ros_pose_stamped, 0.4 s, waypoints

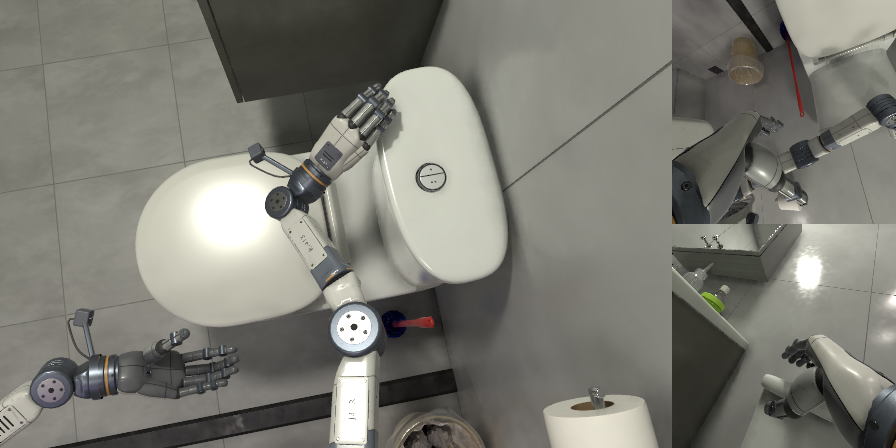R 684 -350 719, 59 -74 -33, 12 -32 94, 72, tips 15 3 125, 21 91 125, 4 91 125, -12 92 122, -27 91 109. L 337 -28 738, 18 -92 35, 35 40 85, 96, tips 15 12 123, 21 -105 124, 4 -107 125, -13 -107 122, -28 -104 102. Camera 330 -210 1583, 18 -5 -98, -18 -98 2
right_pose: {position: {x: 0.6842, y: -0.3503, z: 0.7194}, orientation: {x: 0.781, y: 0.230, z: 0.223, w: 0.537}}
right_gripper: {position: 0.0725}
right_thumb: {thumb_x: 0.0150, thumb_y: 0.0035, thumb_z: 0.1248}
right_index: {index_x: 0.0208, index_y: 0.0907, index_z: 0.1253}
right_middle: {middle_x: 0.0042, middle_y: 0.0911, middle_z: 0.1252}
right_ring: {ring_x: -0.0121, ring_y: 0.0918, ring_z: 0.1216}
right_little: {little_x: -0.0268, little_y: 0.0907, little_z: 0.1086}
left_pose: {position: {x: 0.3372, y: -0.0285, z: 0.7377}, orientation: {x: 0.541, y: 0.174, z: -0.097, w: 0.817}}
left_gripper: {position: 0.0960}
left_thumb: {thumb_x: 0.0150, thumb_y: 0.0123, thumb_z: 0.1230}
left_index: {index_x: 0.0209, index_y: -0.1050, index_z: 0.1245}
left_middle: {middle_x: 0.0041, middle_y: -0.1067, middle_z: 0.1252}
left_ring: {ring_x: -0.0125, ring_y: -0.1069, ring_z: 0.1216}
left_little: {little_x: -0.0282, little_y: -0.1044, little_z: 0.1022}

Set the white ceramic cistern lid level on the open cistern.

right_pose: {position: {x: 0.6629, y: -0.3006, z: 0.7294}, orientation: {x: 0.781, y: 0.230, z: 0.222, w: 0.537}}
right_gripper: {position: 0.0739}
right_thumb: {thumb_x: 0.0152, thumb_y: 0.0023, thumb_z: 0.1247}
right_index: {index_x: 0.0207, index_y: 0.0915, index_z: 0.1252}
right_middle: {middle_x: 0.0043, middle_y: 0.0920, middle_z: 0.1251}
right_ring: {ring_x: -0.0120, ring_y: 0.0927, ring_z: 0.1215}
right_little: {little_x: -0.0278, little_y: 0.0936, little_z: 0.1076}
left_pose: {position: {x: 0.3376, y: -0.0284, z: 0.7381}, orientation: {x: 0.545, y: 0.171, z: -0.100, w: 0.815}}
left_thumb: {thumb_x: 0.0151, thumb_y: 0.0120, thumb_z: 0.1231}
left_index: {index_x: 0.0214, index_y: -0.1060, index_z: 0.1242}
left_middle: {middle_x: 0.0036, middle_y: -0.1066, middle_z: 0.1258}
